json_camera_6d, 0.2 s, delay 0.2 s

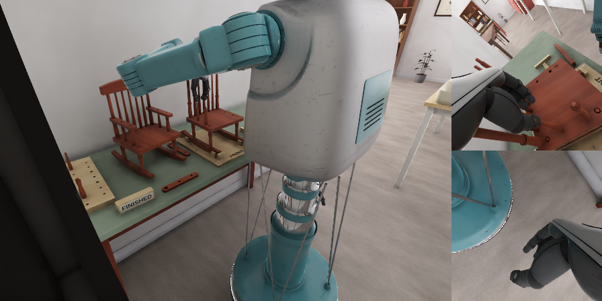R 451 261 1176, 50 87 -2, -56 34 76, 24, tips 15 19 124, 16 74 126, 6 43 74. L -108 -225 1022, 0 87 49, -66 37 -65, 22, tips 15 -28 125, 24 -65 126, 6 -66 126. Base. Camera 1260, 0 -87 -49
{"right": {"position": [0.451, 0.261, 1.176], "rotation": [-0.664, 0.365, -0.653, -0.558, 0.339, 0.757], "gripper": 0.024, "thumb": [0.015, 0.019, 0.124], "index": [0.016, 0.074, 0.126], "middle": [0.006, 0.043, 0.074]}, "left": {"position": [-0.108, -0.225, 1.022], "rotation": [0.748, 0.323, -0.580, -0.664, 0.365, -0.652], "gripper": 0.022, "thumb": [0.015, -0.028, 0.125], "index": [0.024, -0.065, 0.126], "middle": [0.006, -0.066, 0.126]}, "base": [0.000, 0.000, 0.000]}

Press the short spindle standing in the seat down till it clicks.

{"right": {"position": [0.450, 0.261, 1.176], "rotation": [-0.664, 0.364, -0.653, -0.559, 0.338, 0.757], "gripper": 0.025, "thumb": [0.015, 0.019, 0.125], "index": [0.016, 0.074, 0.126], "middle": [0.006, 0.043, 0.075]}, "left": {"position": [-0.107, -0.214, 1.023], "rotation": [0.748, 0.323, -0.580, -0.664, 0.365, -0.652], "gripper": 0.022, "thumb": [0.015, -0.029, 0.124], "index": [0.024, -0.066, 0.126], "middle": [0.006, -0.066, 0.125]}, "base": [0.000, 0.000, 0.000]}
